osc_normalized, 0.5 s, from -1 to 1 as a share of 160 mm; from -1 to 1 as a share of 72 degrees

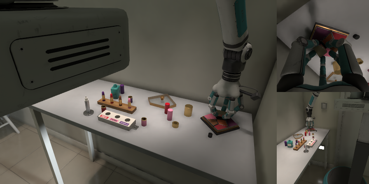R 661 -152 49, 0 0 -100, -36 93 0, 44, tips 0 -31 147, 24 -8 145, 16 22 145, -18 25 147, -28 -10 146. Base. Camera -13 -269 454, 68 57 -46, 63 -77 -1

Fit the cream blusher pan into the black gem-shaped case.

[0.024, 0.006, -0.091, -0.001, 0.002, 0.027, 0.64, 0.000, 0.000, 0.000, -0.008, 0.000, 0.000, 0.000, -0.007, 0.000, 0.000, 0.000, 0.000, 0.006, 0.005, -0.001, 0.000, 0.000, 0.000]
